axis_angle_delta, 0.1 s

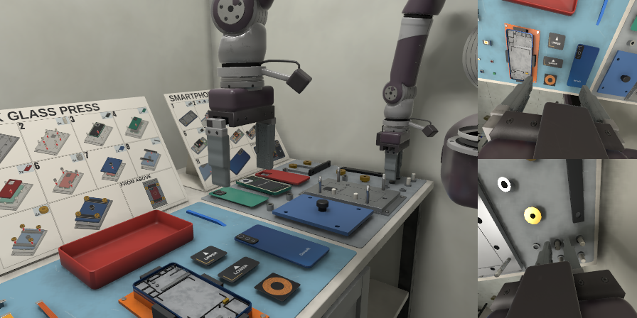R 332 -268 27, 0 0 -100, 1 -100 0, 26. L 371 308 175, 1 0 -100, 2 -100 0, 94. Base. Camera 38 686 322, 65 -72 -25, -75 -66 -4

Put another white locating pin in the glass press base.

right position: 0.0 0.0 -0.3; rotation: -0.16 -0.95 0.27 0.1
left position: 0.0 0.0 0.0
base: 0.0 0.0 0.0
